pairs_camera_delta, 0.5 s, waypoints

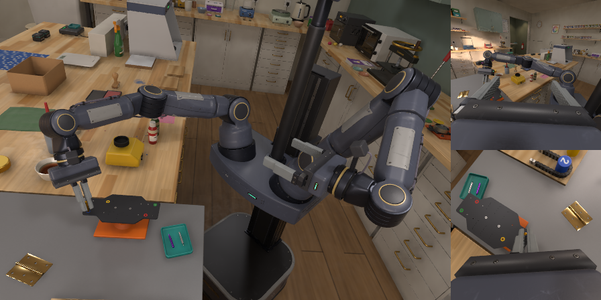R -370 147 759, 20 95 22, -76 30 -58, 5. L 132 6 640, -74 -42 52, 66 -34 67, 110. Camera 702, 14 -80 -59

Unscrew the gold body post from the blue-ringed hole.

R: position x=+0 y=+1 z=-1 rotation rx=-0.1 ry=-0.1 rz=+0.7 grip=+15 | L: position x=+0 y=+0 z=+0 rotation rx=+0.0 ry=+0.0 rz=+0.1
